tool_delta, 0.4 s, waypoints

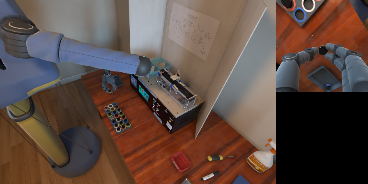R -250 998 1020, 1 100 1, -96 0 27, 18, tips 0 -21 176, 15 20 178, -15 20 178. Base. Camera 1077, 0 71 71, 100 -1 0

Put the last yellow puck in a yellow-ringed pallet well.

R586456500499501501485t500507497i500495498m500494498 B500500500
